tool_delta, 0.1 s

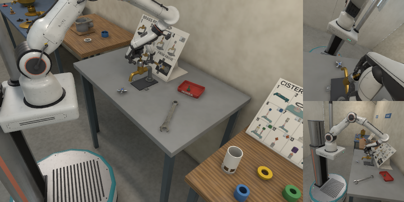R -41 599 1071, -3 100 1, -100 -3 -7, 25, tips 23 33 154, 24 98 156, 9 61 98, -15 59 85, -31 57 78. Base. Camera 1570, 2 62 78, 100 -4 0

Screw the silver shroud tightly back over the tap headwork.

R501500500500500487499t501501500i500501500m500501506r500499507l501499505
